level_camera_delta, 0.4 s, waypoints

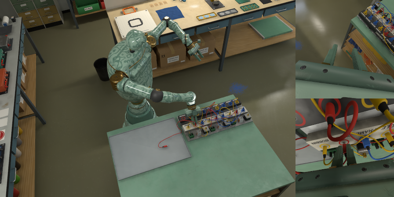R 217 1571 1039, 15 83 -54, 96 1 28, 11. L 322 1399 1576, 59 71 -39, -55 -1 -84, 40. Base. Camera 1640, -7 77 64, 100 9 0

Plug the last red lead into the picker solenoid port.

R500506500500500500489 L500500500
